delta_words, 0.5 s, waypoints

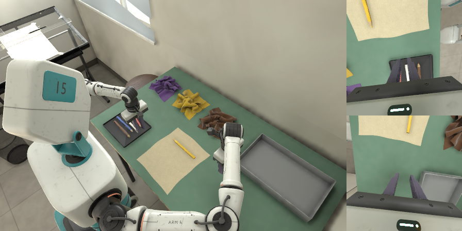R 157 893 455, 0 100 0, 73 0 68, 40. L -251 952 733, 1 100 0, -75 1 -66, 22. Base. Camera 1025, -6 76 65, 100 7 0

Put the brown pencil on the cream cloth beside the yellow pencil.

R tipaway 0 L left 114 down 26 away 48 tipaway 0 B500500500
